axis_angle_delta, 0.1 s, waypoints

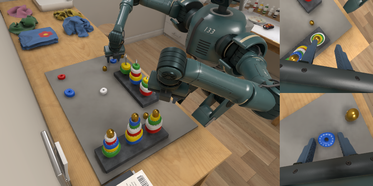R 459 -289 29, -3 -40 -91, -100 5 0, 53. L 441 298 256, -26 -31 -91, -77 64 0, 43. Base. Camera 716 672 700, -31 -65 -69, -93 37 6

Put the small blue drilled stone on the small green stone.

right position: 0.1 0.1 -0.3; rotation: 0.44 -0.86 0.26 0.1; gripper: 1.3
left position: 0.0 -0.1 0.0
base: 0.0 0.1 0.0
